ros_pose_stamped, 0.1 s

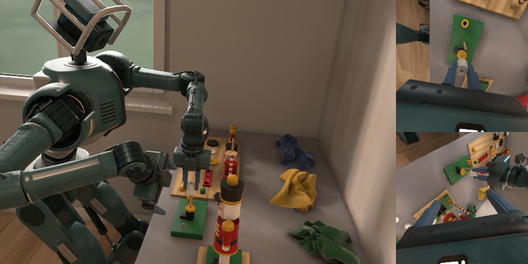R 356 -284 978, 26 63 -73, 10 73 67, 110. L 402 -105 880, 1 0 -100, 100 0 1, 24. Base. Camera 500 -1062 1501, -8 91 -41, 99 11 5
right_pose: {position: {x: 0.3564, y: -0.2837, z: 0.9783}, orientation: {x: 0.093, y: 0.925, z: 0.353, w: 0.106}}
right_gripper: {position: 0.1100}
left_pose: {position: {x: 0.4021, y: -0.1051, z: 0.8804}, orientation: {x: 0.707, y: 0.707, z: 0.002, w: 0.006}}
left_gripper: {position: 0.0241}
base: {forward: 0.0000, left: 0.0000, turn_left: 0.000}

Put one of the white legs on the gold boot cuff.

right_pose: {position: {x: 0.3561, y: -0.2837, z: 0.9782}, orientation: {x: 0.093, y: 0.925, z: 0.353, w: 0.106}}
left_pose: {position: {x: 0.4021, y: -0.1051, z: 0.8708}, orientation: {x: 0.707, y: 0.707, z: 0.002, w: 0.006}}
left_gripper: {position: 0.0167}
base: {forward: -0.0001, left: 0.0001, turn_left: 0.000}
